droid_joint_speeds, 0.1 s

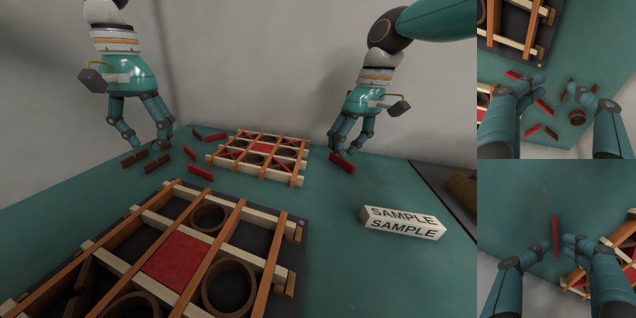R joints 87 35 -79 47 94 -80 -87, 611 -183 869, -2 4 -100, -43 90 5, 18, tips 0 -18 146, 12 17 146, -12 17 146. L joints 99 67 -98 101 99 -69 -35, 471 248 922, 1 1 -100, -6 100 1, 33, tips 0 25 145, 12 -25 147, -12 -25 147. Torso joints 480. Base. Head 10 30. Camera 197 15 1059, 85 15 -50, 17 -99 0

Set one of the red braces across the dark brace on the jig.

[-0.09, -0.10, 0.00, -0.13, -0.05, 0.08, -0.06, 0.86, 0.000, 0.000, 0.000, 0.000, 0.000, 0.000, 0.000, 0.000, 0.000, 0.00, 0.00, 0.00, 0.00, 0.00, 0.00, 0.00, 0.74, 0.000, 0.000, 0.000, 0.000, 0.000, 0.000, 0.000, 0.000, 0.000, 0.000, 0.000, 0.000, 0.00, 0.00, 0.00]
